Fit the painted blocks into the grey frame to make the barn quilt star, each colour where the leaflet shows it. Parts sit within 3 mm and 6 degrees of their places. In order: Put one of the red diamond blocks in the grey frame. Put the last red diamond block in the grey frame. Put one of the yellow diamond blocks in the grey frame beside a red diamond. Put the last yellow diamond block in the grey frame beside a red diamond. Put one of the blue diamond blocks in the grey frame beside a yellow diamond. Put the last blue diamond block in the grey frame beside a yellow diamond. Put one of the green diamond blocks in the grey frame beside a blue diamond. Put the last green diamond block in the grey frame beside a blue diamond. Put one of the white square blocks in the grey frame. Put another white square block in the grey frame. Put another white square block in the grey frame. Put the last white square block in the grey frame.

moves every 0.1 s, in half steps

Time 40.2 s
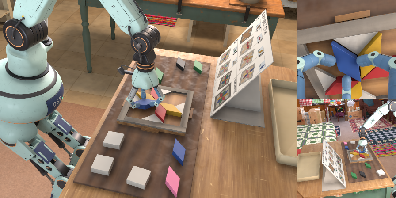C537 R506672474502600500580498560040t500470633i525514633m477514632e444554503

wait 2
Rt500501500i495498498m503500499
Rt500500501i499500500m501500500
Rt500498500i502501500m498501500
Rt500495501i504502501m496502500
Rt500495503i506503503m493504503
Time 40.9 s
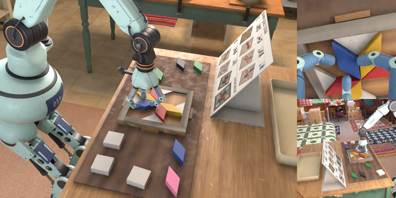C537 R506672474502600500580498560044t500468633i526515633m476514632e444554503

Rt500497501i504503502
Ri502502502
Rt500501500i502502502
R500500500t500501500i502502502
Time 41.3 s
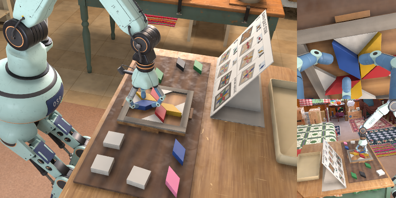C537 R506672474502600500580498560051t500466635i528516635m470517635e444554503

R500496500i503502502
R503488495t500499501
R508476485500496500500t500499501
R521472460500488500500i500500499
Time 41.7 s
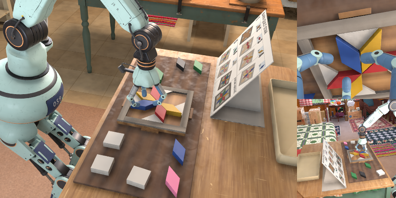C537 R507668472502600500578498562054t500466636i531518636m470517635e443554503

R537482427500482500500i499499499
R551494404499476501500
R557500390499470501500
R556500388500468500500
